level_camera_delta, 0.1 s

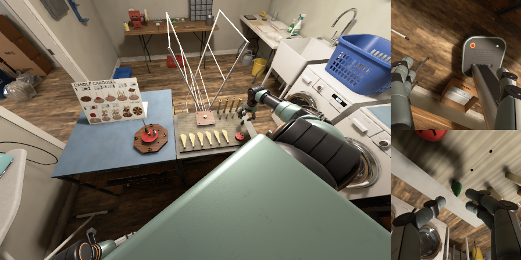R 344 694 587, 6 99 8, -80 0 59, 31, tips 0 -25 146, 12 23 147, -12 23 147. L -310 673 -91, -4 100 -2, 81 4 59, 126, tips 0 75 145, 12 -74 147, -12 -74 147. Base. Camera 1597, 0 82 57, 100 0 0

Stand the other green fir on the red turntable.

R503509501500501500501t500501500i500500500m500500500 L500500500500500500500 B500500500
